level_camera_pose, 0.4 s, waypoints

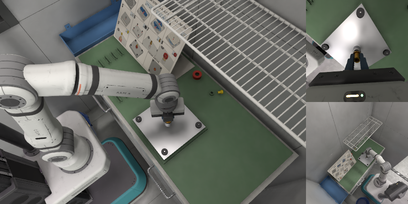R -9 763 316, 0 100 0, 100 0 5, 16. Base. Camera 868, -8 89 45, 100 9 0
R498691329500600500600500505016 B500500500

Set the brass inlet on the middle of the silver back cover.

R498693330500600501600500505000
